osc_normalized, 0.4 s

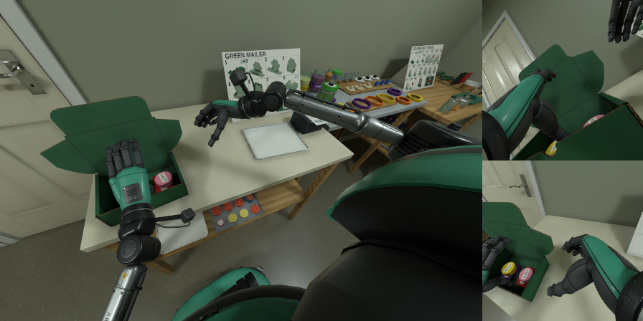R 505 -155 172, -1 68 -73, 100 3 1, 86, tips 15 -3 125, 21 97 125, 4 99 125, -12 99 121, -28 98 105. L 505 36 102, 86 -8 -50, -50 6 -86, 96, tips 16 36 106, 21 -130 107, 4 -130 108, -13 -131 104, -31 -125 83. Base. Head -30 42. Camera 130 -41 483, 55 -37 -75, -50 -87 7

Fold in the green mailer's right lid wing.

[0.044, 0.018, -0.001, 0.040, 0.020, -0.020, -0.48, 0.001, 0.034, 0.001, -0.001, -0.044, 0.001, 0.000, -0.045, 0.000, 0.000, -0.038, 0.000, 0.003, -0.060, 0.019, 0.031, 0.001, -0.148, 0.005, 0.115, 0.000, -1.00, 0.000, 0.000, 0.000, 0.000, 0.000, 0.000, 0.000, 0.000, 0.000, 0.000, 0.000, 0.000, 0.000, 0.000, 0.000, 0.000, 0.000, 0.000, 0.000, 0.000]
